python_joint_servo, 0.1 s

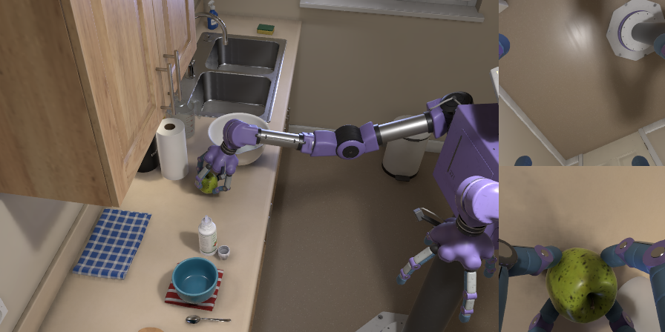R joints 62 6 38 29 -90 73, 891 -345 60, 42 -4 -91, 57 -77 30, 67, tips 0 -43 179, 42 0 178, 0 44 178, -47 1 179. L joints 24 135 129 -72 103 -95, 329 363 384, 0 0 -100, 0 -100 0, 195, tips 0 110 179, 110 0 179, 0 -110 179, -110 0 179. Camera 888 1013 1376, -8 -73 -67, -99 10 2
right.servo_j([1.084, 0.108, 0.669, 0.509, -1.573, 1.267])
right.gripper.move(0.067)
right.move_thumb(0.000, -0.043, 0.179)
right.move_index(0.042, 0.000, 0.178)
right.move_middle(0.000, 0.044, 0.178)
right.move_ring(-0.047, 0.001, 0.179)
left.servo_j([0.420, 2.356, 2.249, -1.263, 1.789, -1.666])
left.gripper.move(0.195)
left.move_thumb(0.000, 0.110, 0.179)
left.move_index(0.110, 0.000, 0.179)
left.move_middle(0.000, -0.110, 0.179)
left.move_ring(-0.110, 0.000, 0.179)

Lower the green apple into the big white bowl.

right.servo_j([1.117, 0.125, 0.716, 0.580, -1.723, 1.308])
right.gripper.move(0.053)
right.move_thumb(0.000, -0.026, 0.173)
right.move_index(0.021, 0.000, 0.169)
right.move_middle(0.000, 0.021, 0.170)
right.move_ring(-0.020, 0.000, 0.169)
